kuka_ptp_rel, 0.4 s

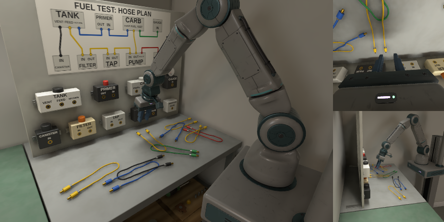R joints -14 30 -14 111 7 20 8, 610 6 128, 34 -7 -94, 20 98 0, 29. Torso joints 599. Camera 2 610 509, 57 -73 -37, -78 -63 4

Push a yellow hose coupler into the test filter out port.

PTP_REL {A1 4.42, A2 9.58, A3 2.57, A4 -5.14, A5 1.44, A6 -6.04, A7 -1.75}
